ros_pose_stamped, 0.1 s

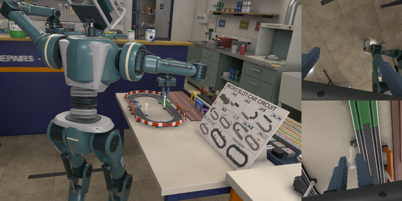R 422 -277 80, -1 0 -100, 57 -82 0, 16. L 326 445 320, 0 0 -100, 0 -100 0, 110. Base. Camera -1078 -675 581, 90 29 -33, 33 -94 6
right_pose: {position: {x: 0.4218, y: -0.2769, z: 0.0803}, orientation: {x: -0.955, y: -0.298, z: 0.003, w: 0.001}}
right_gripper: {position: 0.0164}
left_pose: {position: {x: 0.3263, y: 0.4454, z: 0.3197}, orientation: {x: 1.000, y: 0.001, z: 0.001, w: 0.000}}
left_gripper: {position: 0.1100}
base: {forward: 0.0000, left: 0.0000, turn_left: 0.000}

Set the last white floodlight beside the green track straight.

right_pose: {position: {x: 0.4270, y: -0.2786, z: 0.0793}, orientation: {x: -0.955, y: -0.298, z: 0.003, w: 0.001}}
right_gripper: {position: 0.0085}
